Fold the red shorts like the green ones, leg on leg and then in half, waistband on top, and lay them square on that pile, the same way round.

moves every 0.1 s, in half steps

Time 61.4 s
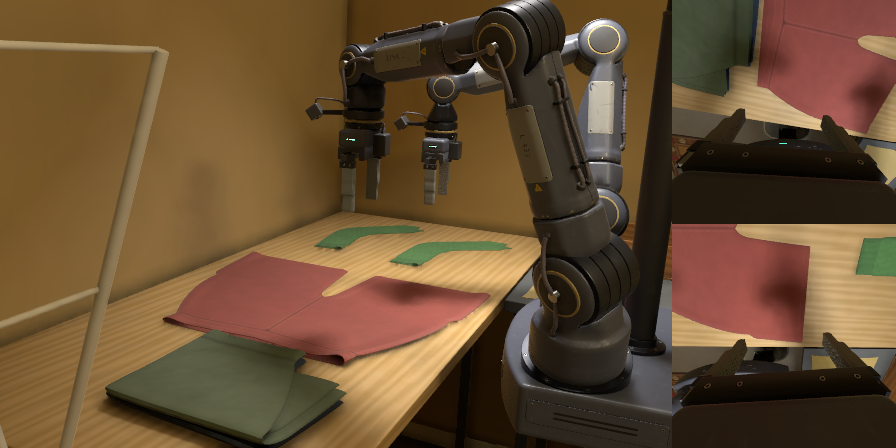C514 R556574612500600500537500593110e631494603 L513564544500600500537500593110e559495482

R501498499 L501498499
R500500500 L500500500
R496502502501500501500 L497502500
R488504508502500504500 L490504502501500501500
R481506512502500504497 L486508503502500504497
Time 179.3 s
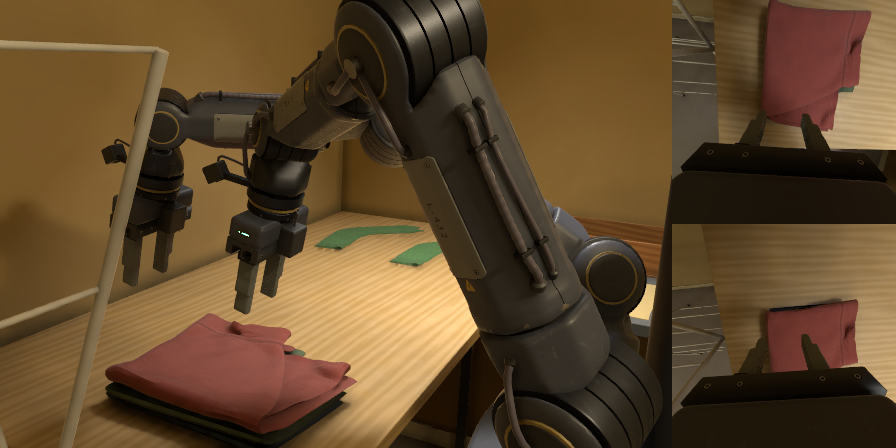C514 R435580487482597518548493588049e523525490 L476581466482597517547493588050e514499387

done
